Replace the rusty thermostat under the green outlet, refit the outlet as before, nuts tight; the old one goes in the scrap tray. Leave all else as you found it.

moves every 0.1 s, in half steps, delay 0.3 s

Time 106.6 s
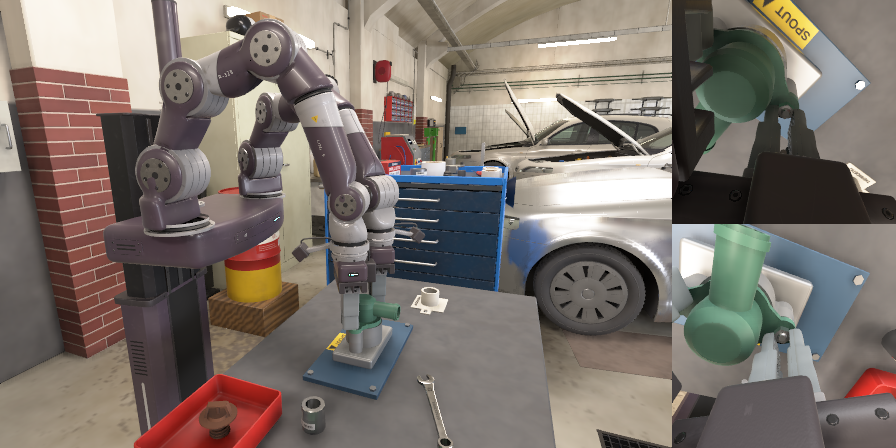C514 R505589415500600500510500400021e475469423 L519590438499600501490499600021e488482476

R499500498500450500500 L498498505499452498500
R500498494500408500500 L495498510500408500500
R504498494500388500500 L493498511500388500500
R507498495500384500500 L493498509498384501500
R507498495500384500500 L492498507498384501500
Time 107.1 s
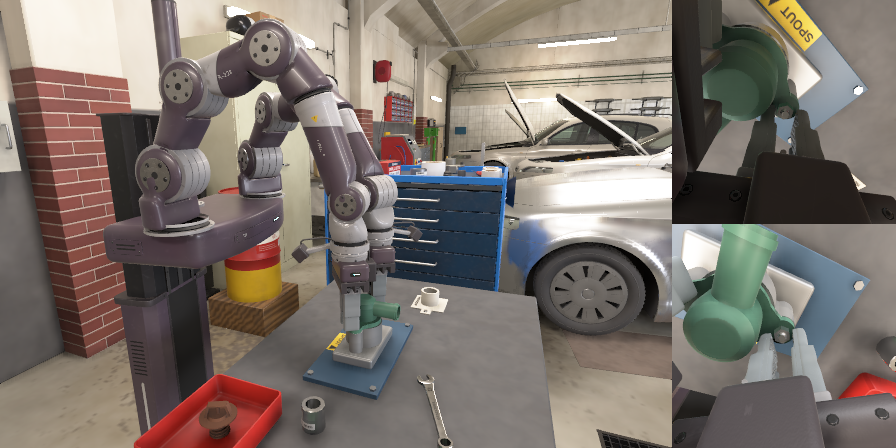C514 R505589415499600500526500403018e475469423 L519590438500600500475500597018e488482476

R508498497502384499500 L489498506500384500500
R509498501501386497500 L486498503501386502500
R510498503499386498500 L487498500501386502500
R508498504499396498500 L489498500500394500500
R506498504500412500482 L492498501500412500482
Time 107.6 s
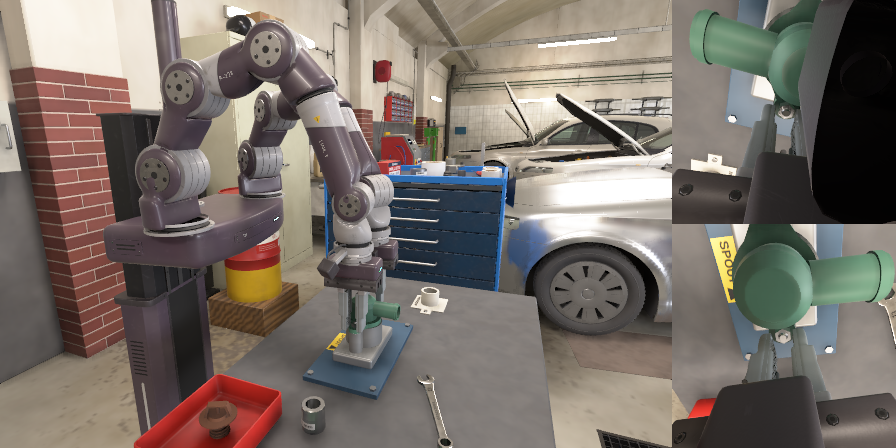C514 R507589413499600500597501477018e476470422 L517590440500600500403500523018e487480477

R503498503500448500500 L494498500500450500500
L498498501500484500500
hold
R496498501500508500500 L501498502500508500500
R494498500500550500500 L503498503500548500500
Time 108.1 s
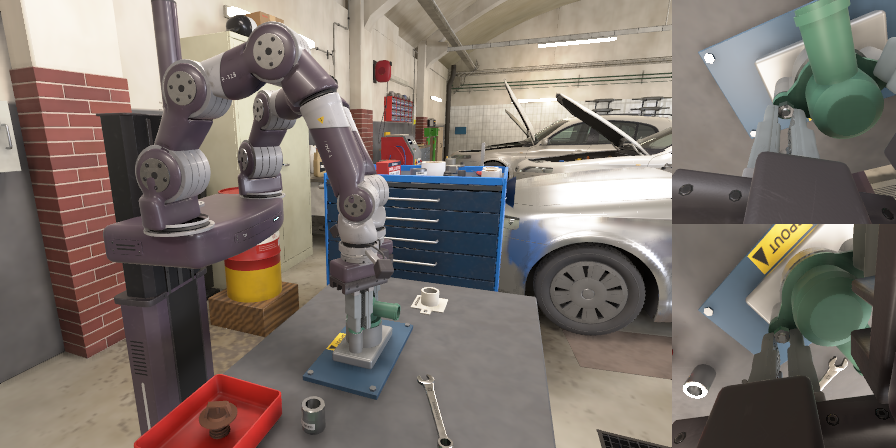C514 R509589414500600500582500558012e477470422 L515590440500600500418500442012e486480476

R489498498500592500500 L508498504497592499500
R487498500498612501500 L510498503497614499500
R486498503499616503500 L509498501499618498500
R487498505501616502500 L508498499501616497500
R488498507500614500500 L508498497499614498500
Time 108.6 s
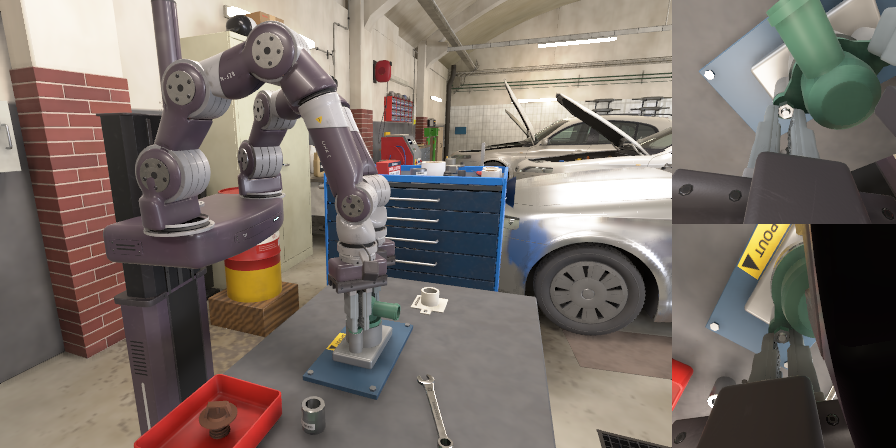C514 R508589413501600500599499515012e476470422 L516590440499600499401499484012e487480477

R490498508500616500500 L507498495500616500500
R491498510501614502500 L504498494499614498500
R493498509501604502500 L502498493499604498500
R495498508500586500500 L500498494500588500500
R496498506500552500500 L499498498500554500500
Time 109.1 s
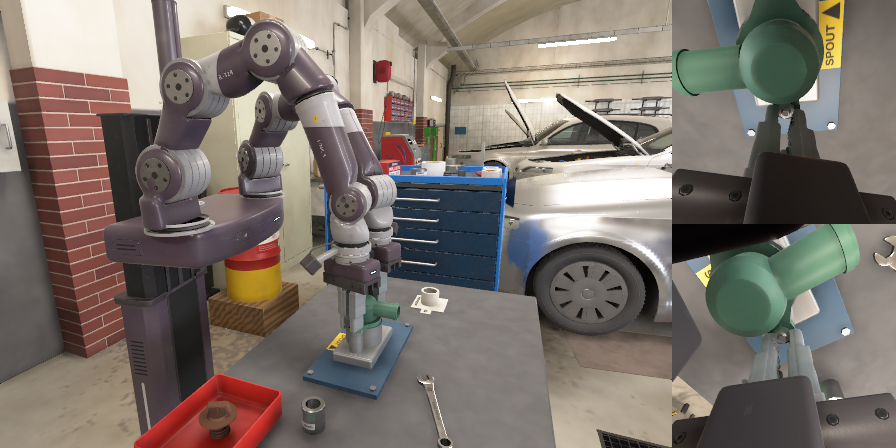C514 R506589414500600499567499426012e475469422 L518590439499600500433499574012e488482476

R497498503500518500500
L497498503
hold
R498498501500498500510 L497498503500500500510
R498498501500500500506 L497498503500500500506
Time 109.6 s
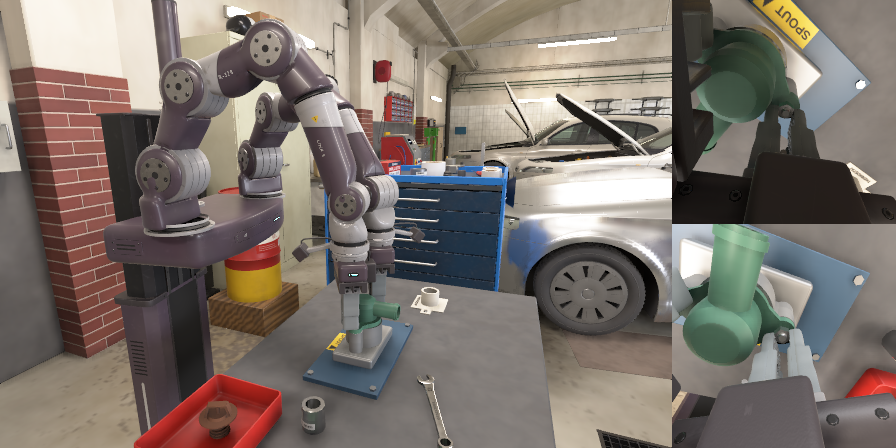C514 R505589415500600500510500400012e475469423 L519590438500600500490500600012e488482476

R497498503500500500500
hold
R501498502500492500500 L499498503500492500500
R501498497500452500500 L498498505500450500500
R502498493500408500500 L495498508500408500500
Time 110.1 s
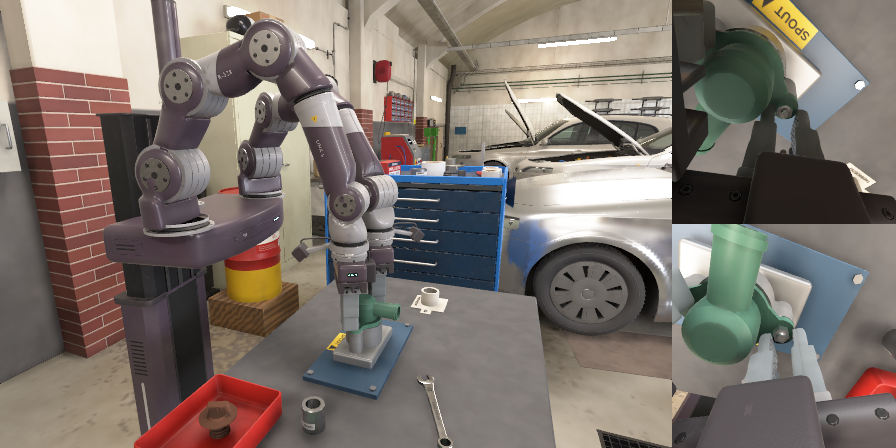C514 R505589415500600500510500400018e475469423 L519590438500600500490500600018e488482476

R504498492500386500500 L493498511500388500500
R504498494500384500500 L493498509500384500500
R508498497499384498500 L490498508500384500500
R510498498501384497500 L489498506500384500500
R508498499500384500500 L489498504498384501500
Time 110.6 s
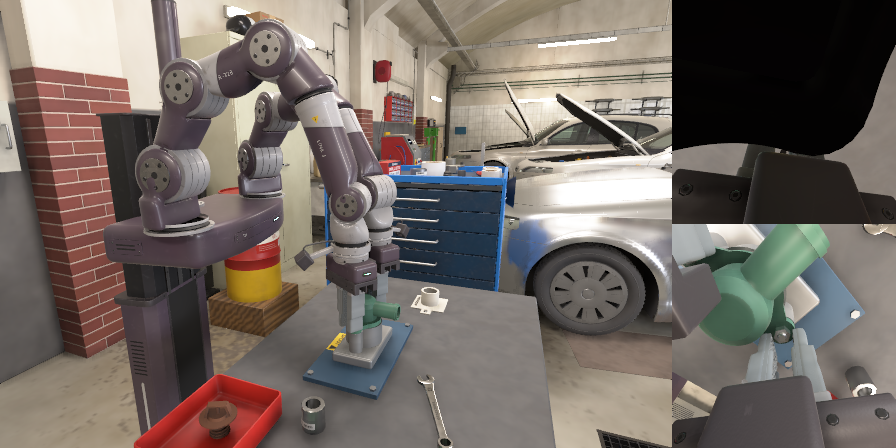C514 R506589414499600500563500422018e475469422 L518590439500600500437500578018e488481476

R509498501500386500500 L488500502498386501500
R508498505500394500500 L489500500500396500500
R506498506499412498482 L491498499500412500482
R501498504499448498500 L494496500500448500500
L498498501500482500500
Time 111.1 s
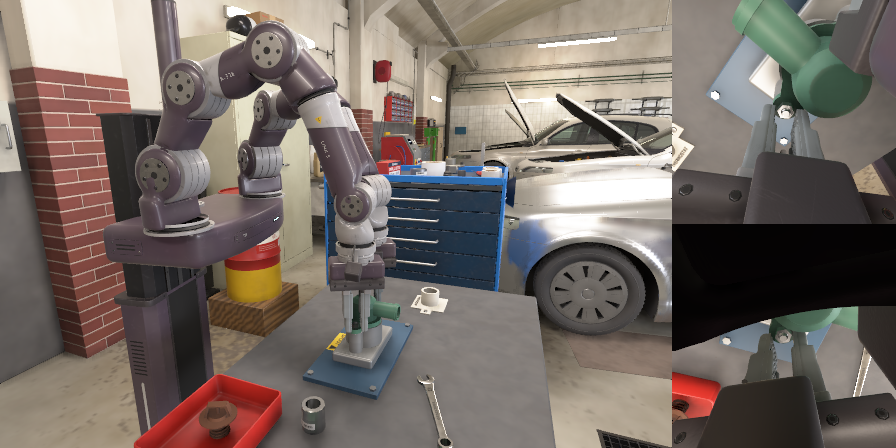C514 R508589413500600500598500520018e476470422 L516590440500600500402500480018e487480477

R498498501500498500500
R496498501500508500500 L501498502500508500500
R494498500500550500500 L503498503500550500500
R490498497500594500500 L506498504500592500500
R487498498500612500500 L510498503500612500500
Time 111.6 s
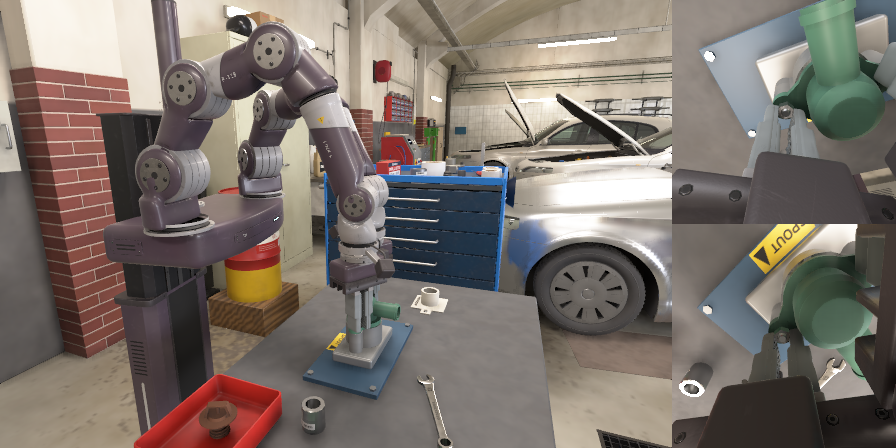C514 R509589414500600499581500559012e477470422 L515590440500600500419500441012e486480476

R487498500500614500500 L509498501499616498500
R486498503501614502500 L508498499499616498500
R487498505501616502500 L508498497499616498500
R490498508501616502500 L507498495499614498500
R491498510499614503500 L504498494500614500500
